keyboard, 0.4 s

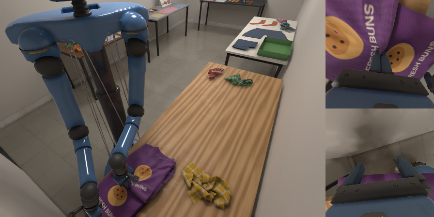R -386 976 217, -14 94 -31, -77 9 63, 93. L -228 929 385, 5 100 -4, -61 0 -79, 6. Base. Camera 1798, -3 68 73, 100 4 0

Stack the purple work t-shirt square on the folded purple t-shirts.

R> d16 w15 i1 l1 x1 L> d1 s1 k2 j1 x6
